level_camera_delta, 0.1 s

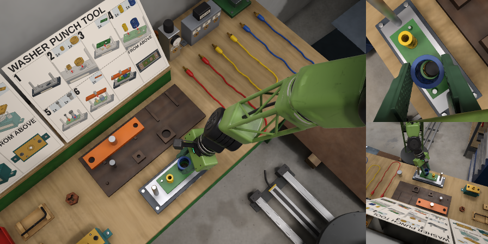R -5 1022 267, -47 87 -15, -31 0 95, 41. Camera 1118, 0 93 37, 100 0 0

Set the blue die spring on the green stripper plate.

R501513500500501500491
